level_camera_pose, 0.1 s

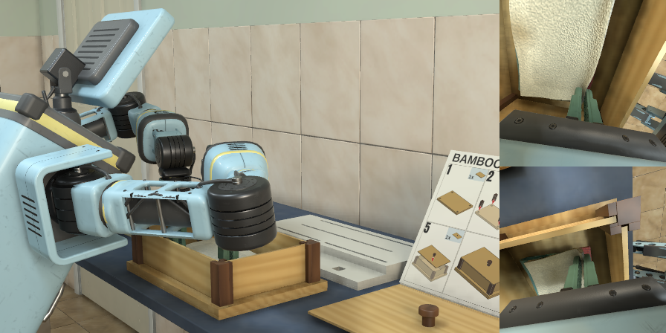R -51 437 1384, 0 100 -1, -82 -1 -58, 6. L -166 440 1551, 1 100 0, -82 1 -57, 7. Base. Camera 503, 0 17 99, 100 2 0
R487609596500600499418499442006 L459610638501600500418501443007 B500500500

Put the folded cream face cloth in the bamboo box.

R487610595500600498418499442007 L458611637500600500418500443008
